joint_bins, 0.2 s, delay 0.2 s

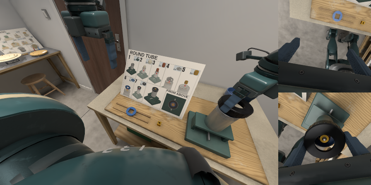R joints 116 42 -100 106 -70 92 -163, 425 -167 1037, 0 0 -100, 72 -70 0, 85. L joints -5 123 38 118 -46 97 -136, 304 284 1150, 0 0 -100, 0 -100 0, 110. Torso joints 352. Base. Camera 103 37 1284, 64 32 -69, 45 -89 0

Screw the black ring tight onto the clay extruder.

126 128 127 129 126 126 128 175 128 128 128 128 128 128 128 255 128 128 128 128
